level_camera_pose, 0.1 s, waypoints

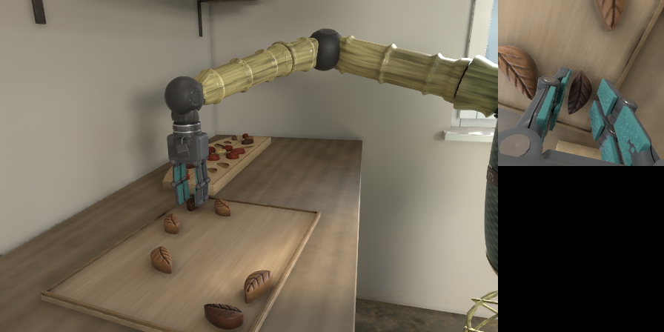R -143 319 838, 0 100 -1, -95 0 31, 37. Base. Camera 362, -1 29 96, 100 2 0
R464580460500600499405500531037 B500500500

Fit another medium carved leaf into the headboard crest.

R464581460500600500405500530018
